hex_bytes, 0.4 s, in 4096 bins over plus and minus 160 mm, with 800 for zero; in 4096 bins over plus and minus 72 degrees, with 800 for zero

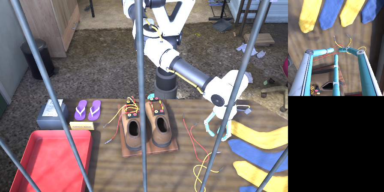R 289 886 621, 0 100 0, -64 0 -77, 19, tips 0 -16 199, 14 8 200, -14 8 200. Base. Camera 1835, -1 72 69, 100 2 0

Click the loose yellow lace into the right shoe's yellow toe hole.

8008008008008008001388004A37FCB169C37F75129B17F6800800800
